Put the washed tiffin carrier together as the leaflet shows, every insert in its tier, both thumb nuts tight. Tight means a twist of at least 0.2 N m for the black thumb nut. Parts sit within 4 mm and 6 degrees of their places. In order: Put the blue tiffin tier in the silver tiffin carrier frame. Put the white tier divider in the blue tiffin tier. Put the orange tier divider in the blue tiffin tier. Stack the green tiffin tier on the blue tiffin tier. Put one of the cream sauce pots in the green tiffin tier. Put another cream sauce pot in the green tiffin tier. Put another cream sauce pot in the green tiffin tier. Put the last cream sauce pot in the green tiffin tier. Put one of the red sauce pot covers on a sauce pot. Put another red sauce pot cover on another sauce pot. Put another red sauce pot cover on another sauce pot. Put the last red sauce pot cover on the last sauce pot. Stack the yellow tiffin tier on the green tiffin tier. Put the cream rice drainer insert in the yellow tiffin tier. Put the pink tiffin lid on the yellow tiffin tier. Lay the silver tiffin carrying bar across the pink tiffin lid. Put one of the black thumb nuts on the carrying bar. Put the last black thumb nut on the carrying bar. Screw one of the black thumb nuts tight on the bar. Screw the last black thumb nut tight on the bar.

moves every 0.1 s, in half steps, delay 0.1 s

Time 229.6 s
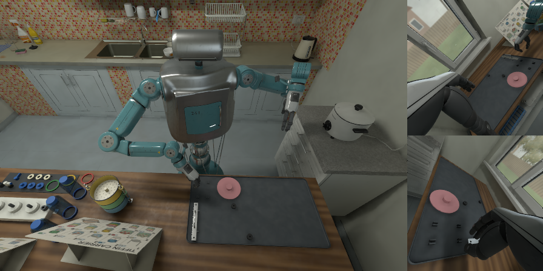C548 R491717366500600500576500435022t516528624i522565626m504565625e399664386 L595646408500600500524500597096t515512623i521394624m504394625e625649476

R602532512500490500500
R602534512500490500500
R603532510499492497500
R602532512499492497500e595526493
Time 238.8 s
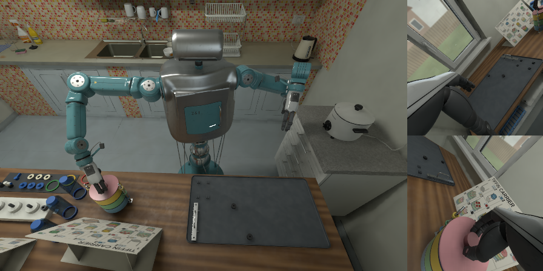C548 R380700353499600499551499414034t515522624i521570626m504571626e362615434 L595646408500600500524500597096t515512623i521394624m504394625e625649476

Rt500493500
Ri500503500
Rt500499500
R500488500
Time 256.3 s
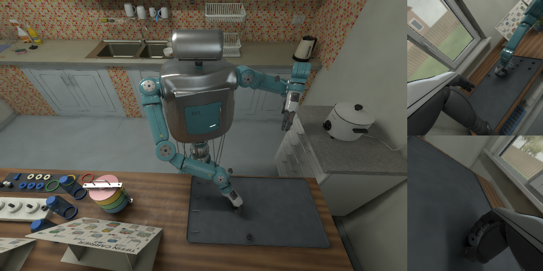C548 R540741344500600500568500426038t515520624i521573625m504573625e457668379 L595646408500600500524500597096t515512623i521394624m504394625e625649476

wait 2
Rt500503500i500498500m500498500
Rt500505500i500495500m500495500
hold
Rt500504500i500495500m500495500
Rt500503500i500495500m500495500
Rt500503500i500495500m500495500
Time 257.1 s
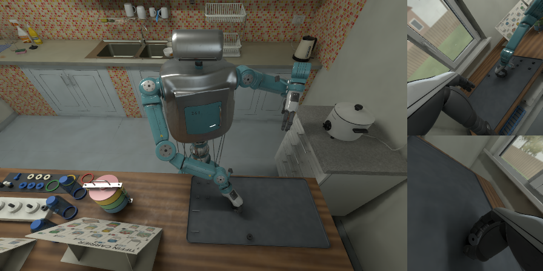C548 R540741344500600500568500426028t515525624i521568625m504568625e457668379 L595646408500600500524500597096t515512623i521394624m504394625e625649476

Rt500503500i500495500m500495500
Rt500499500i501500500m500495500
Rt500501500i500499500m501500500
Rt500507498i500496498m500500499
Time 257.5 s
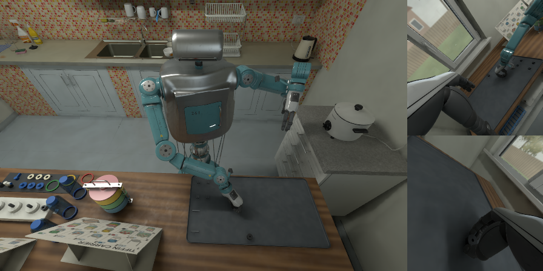C548 R540741344500600500568500426023t515525624i521564626m504562626e457668379 L595646408500600500524500597096t515512623i521394624m504394625e625649476

Rt501513497i500492498m500498499
Rt501510498i500494499
R497498501t501510498i499493499
R484480502i499493498m500496499
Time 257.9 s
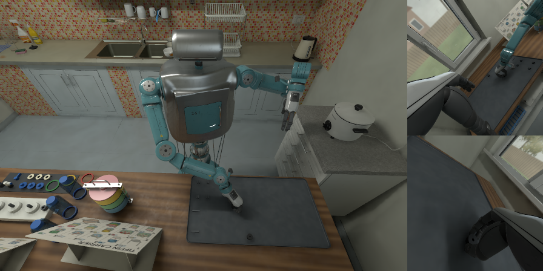C548 R540741344500600500568500426020t515528624i521563626m504563625e457668379 L595646408500600500524500597096t515512623i521394624m504394625e625649476

R467464501500502500500t501511497i499491497m500495498
R436456502500504500500t501512497e422482473
R408458506t501513497i500491497e398480473
R395460506500504500500t501515496i500490497m501495498e388478482
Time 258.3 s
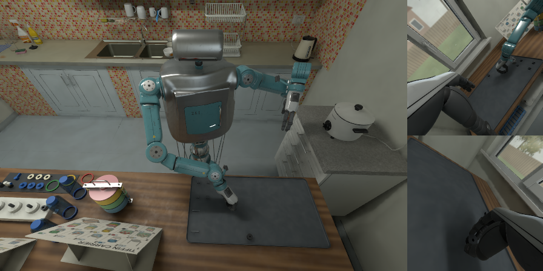C548 R530734345500600499566499425019t515528624i521562625m504562625e447666375 L595646408500600500524500597096t515512623i521394624m504394625e625649476

R394462508502504501500t502516496
R394460508502504501500i499490497
R394460508502504501500
R392460507502506501500
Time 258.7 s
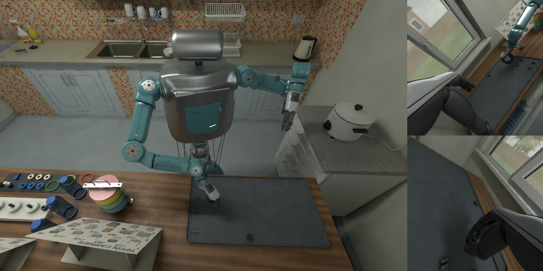C548 R508726346500600499564499423019t515528624i521562625m504563625e424661373 L595646408500600500524500597096t515512623i521394624m504394625e625649476

R392460507e400460519
R395460506500504500500e402454525
R395460506500504500500
R394462508502504501500
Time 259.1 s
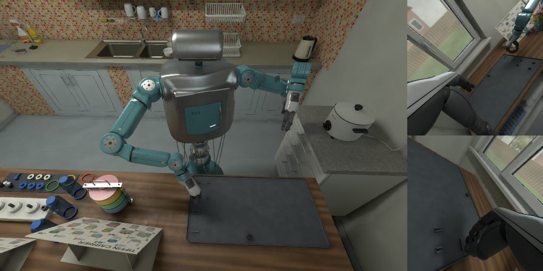C548 R483716348501600500561499421019t515528624i521562626m504563625e397651379 L595646408500600500524500597096t515512623i521394624m504394625e625649475

R395460506501504503500
R396460507499506502500
R396460507
R394462508502504501500
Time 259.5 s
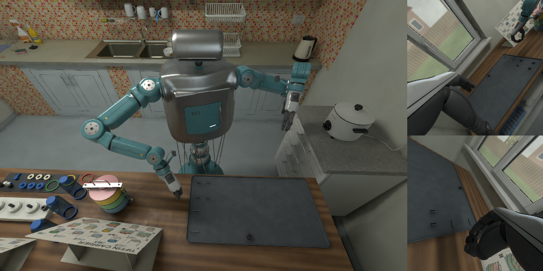C548 R464709349500600499559499419019t515528624i521562626m504563625e383643388 L595646408500600500524500597096t515512623i521394624m504394625e625649476

R394462508502504501500
R395460506500504500500
R395460506500504500500
R395460506502506501500
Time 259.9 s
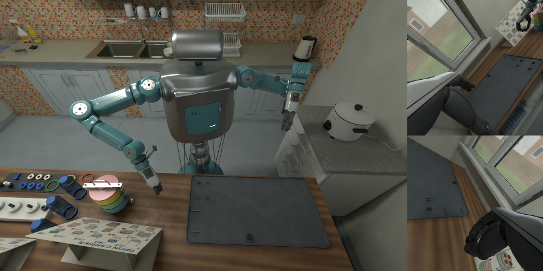C548 R441700351500600499557499418019t515528624i521562626m504563625e369632405 L595646408500600500524500597096t515512623i521394624m504394625e625649476

R395462506502506501500
R395460506500504500500
R394460508500504500500e486466581
R395460506500504500500
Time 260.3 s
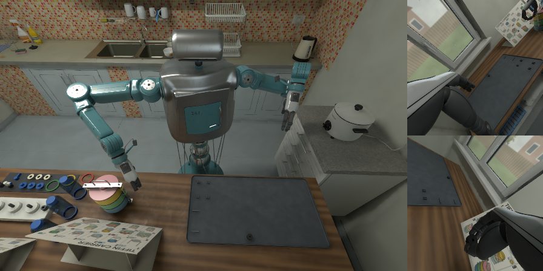C548 R419692352500600499554500416019t515528624i521562626m504563625e363621423 L595646408500600500524500597096t515512623i521394624m504394625e625649476

R401466507500504500500
R423492506
R451516503502502501500
R478520501
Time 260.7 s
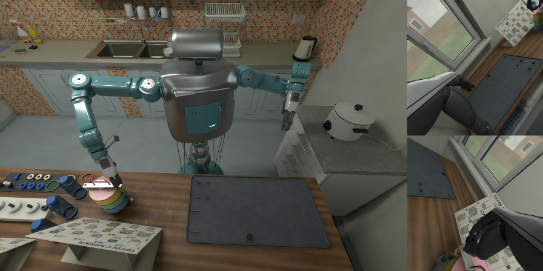C548 R401688353500600499551499414019t515528624i521562626m504563625e362616436 L595646408500600500524500597096t515512623i521394624m504394625e624649476

hold
hold
hold
R500500500
R500502500
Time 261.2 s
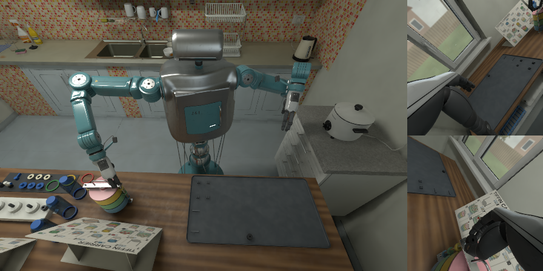C548 R399690353500600500551500414019t515528624i521562626m504563625e362616436 L595646408500600500524500597096t515512623i521394624m504394625e625649476

R501506498501500498500
R503512497
R502514496501500498500
R501514498
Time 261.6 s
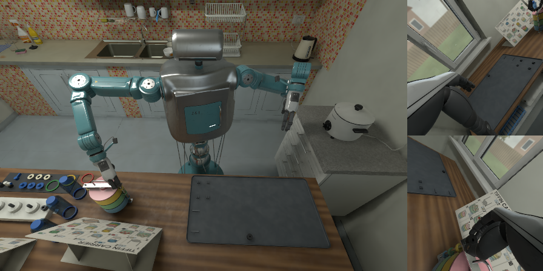C548 R400691353501600500551500414019t515528624i521562626m504563625e362617435 L595646408500600500524500597096t515512623i521394624m504394625e625649476

R499514502
R499514502
hold
hold
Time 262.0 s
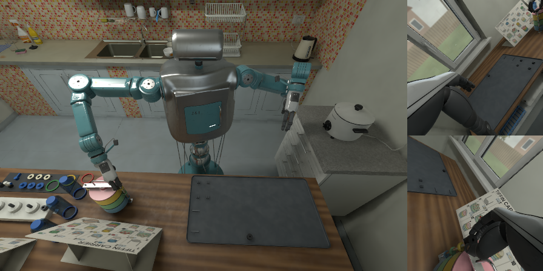C548 R400694353501600500551500414019t515528624i521562626m504563625e362617434 L595646408500600500524500597096t515512623i521394624m504394625e625649476

R500502500
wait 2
Rt501508498i500494498m500497499
Rt500499500i500499500m500499500
Ri500501500m500501500
Rt500499500i500502500m500502500
Rt500499500i500503500m500503500
Rt500498500i500503500m500503500
Rt500496500i500505500m500505500
Rt500498500
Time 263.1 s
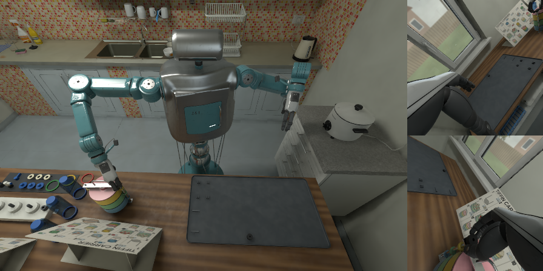C548 R399694353501600501551500414025t515526624i521566626m504566625e362617434 L595646408500600500524500597096t515512623i521394624m504394625e625649476

hold
hold
R500490500
R500470500
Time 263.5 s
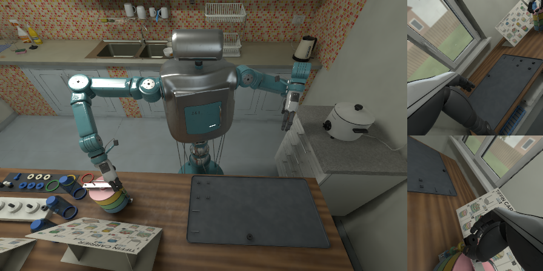C548 R400694353501600501551500414031t515524624i522570626m504570625e362617434 L595646408500600500524500597096t515512623i521394624m504394625e625649476

R508456491498498499500
R526454474500496500500
R545472456500492500500
R556500442500490500500
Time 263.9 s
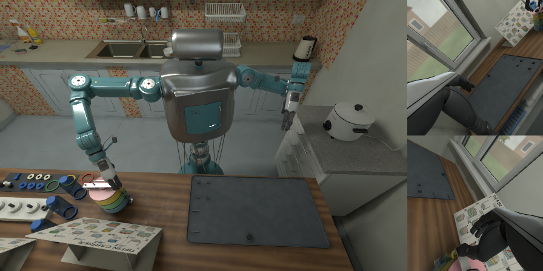C548 R405685348501600500554500416031t515524624i522570626m504570625e362618431 L595646408500600500524500597096t515512623i521394624m504394625e625649476

R553532444500492500500
R543558458500494500500
R529574473500496500500
R518580484500496500500
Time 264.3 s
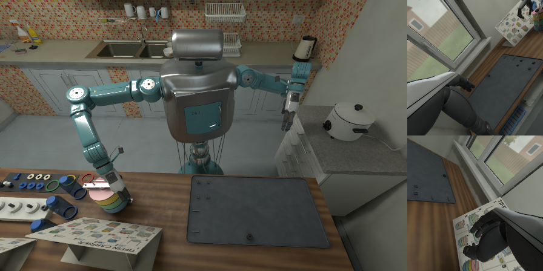C548 R413693339501600501558500418031t515524624i522570626m504570625e364623419 L595646408500600500524500597096t515512623i521394624m504394625e625649476

R508574492
R502560496
R500538500497500501500
R500516500
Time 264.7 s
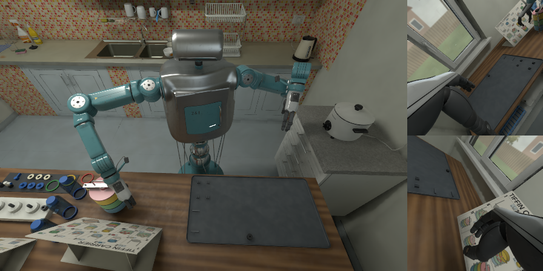C548 R415708338501600501559500419031t515524624i522570626m504570625e366628412 L595646408500600500524500597096t515512623i521394624m504394625e625649476

R500504500
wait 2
B500500501
B501501507
B502503519
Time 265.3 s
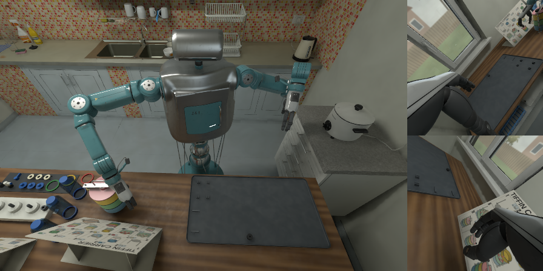C548 R415709338501600500559499419031t515524624i522570626m504570625e366628411 L595646408500600500524500597096t515512623i521394624m504394625e624649476

B503505532
B505507545
B506508555
B506509563
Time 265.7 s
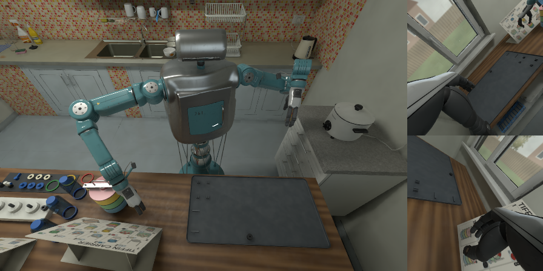C548 R432709329501600500567499426031t515524624i522570626m504570625e378628394 L603646419500600500513500599096t515512623i521394624m504394625e625649492

B506510569
B507511573
B507511574
B507510572
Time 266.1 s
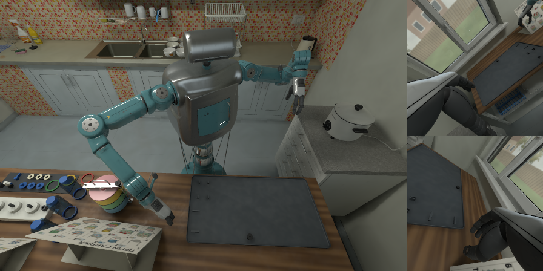C548 R463709319501600500580499440031t515524624i522570626m504570625e395628375 L614646439500600500495500600096t515512623i521394624m504394625e623649512

B506510567
B506509560
B505507552
B504506541
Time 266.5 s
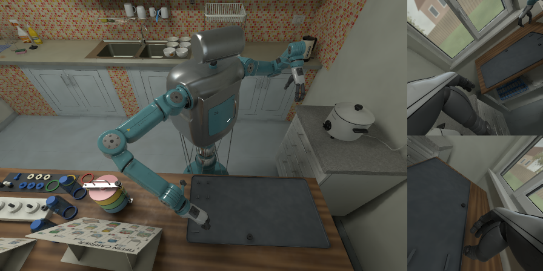C548 R502709314501600501591500459031t515524624i522570626m504570625e425628352 L622646466500600500472500596096t515512623i521394624m504394625e613649541

B503504528
B501502515
hold
hold
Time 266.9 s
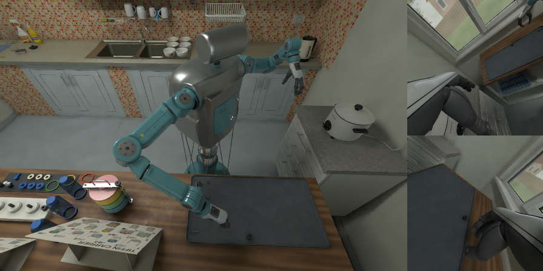C548 R515709315501600501594500466031t515524624i522570626m504570625e433628348 L623646475500600500465500594096t515512623i521394624m504394625e610649547

hold
hold
hold
hold
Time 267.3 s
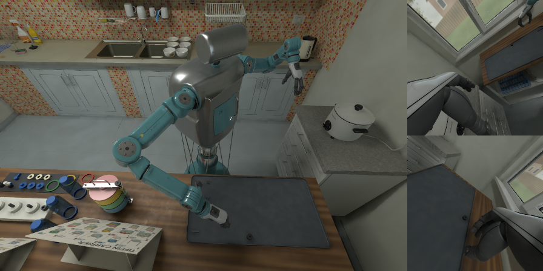C548 R514709315501600500594499466031t515524624i522570626m504570625e433628348 L623646475500600500465500594096t515512623i521394624m504394625e610649547

R526516496500496500500t500498500i500502500m500502500
R555534489500494500500t500497500i500504500m500504500
R578548486500492500500t500497500
R586554483500490500500
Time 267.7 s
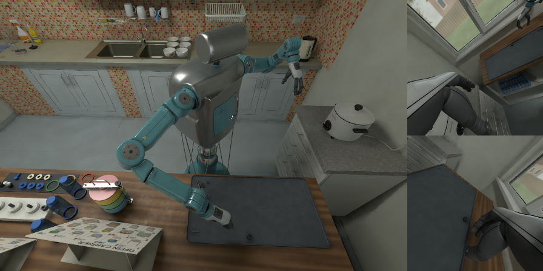C548 R522713313501600501595500469036t515522624i522572626m504572625e441634344 L623646475500600500465500594096t515512623i521394624m504394625e610649547

R590556483499488502500
R590556483497488501500
R590556483498490499500
R586556483498490499500
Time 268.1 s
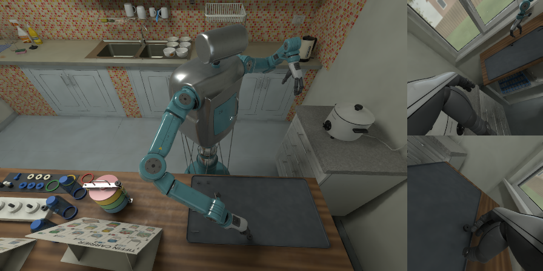C548 R538723310500600501597500476038t515521624i522574626m504574625e456643340 L623646475500600500465500594096t515512623i521394624m504394625e610649547

R572546486498492499500
R553532488498494499500
R529518493
hold
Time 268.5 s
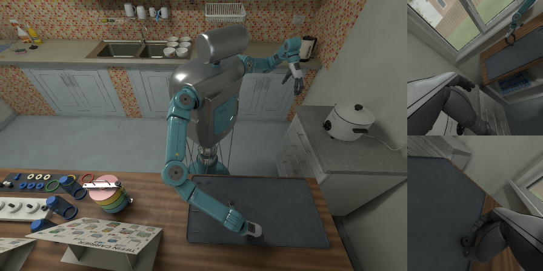C548 R553733308500600501598500482038t515521624i522574626m504574625e473653340 L623646475500600500465500594096t515512623i521394624m504394625e610649547

hold
hold
hold
hold
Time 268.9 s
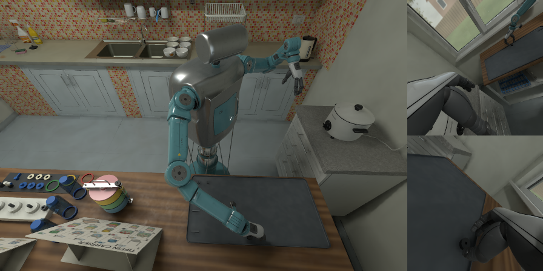C548 R555734307500600500598500482038t515521624i522574626m504574625e475654340 L623646475500600500465500594096t515512623i521394624m504394625e610649547

hold
hold
R497500501
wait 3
R501516498
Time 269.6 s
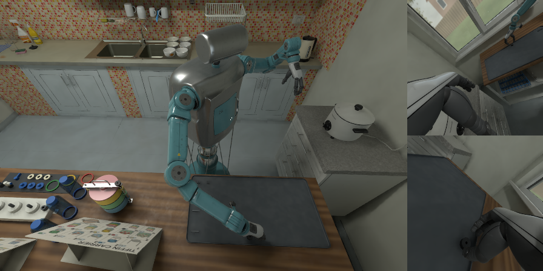C548 R554734307500600500598500482038t515521624i522574626m504574625e474654340 L623646475500600500465500594096t515512623i521394624m504394625e610649547

R501532498499498502500
R502538501
R500530500
R500518500
